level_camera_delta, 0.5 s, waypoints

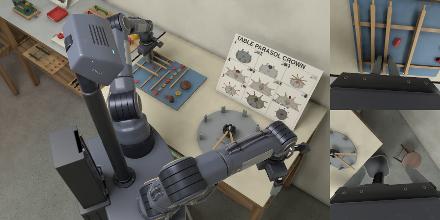R 243 1032 502, 0 100 0, 20 0 -98, 110. L -189 1335 1358, 0 100 0, -63 0 -78, 17. Base. Camera 1364, -6 80 60, 100 8 0

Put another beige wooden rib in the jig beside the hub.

R500500500 L500498500501499500483 B500500500
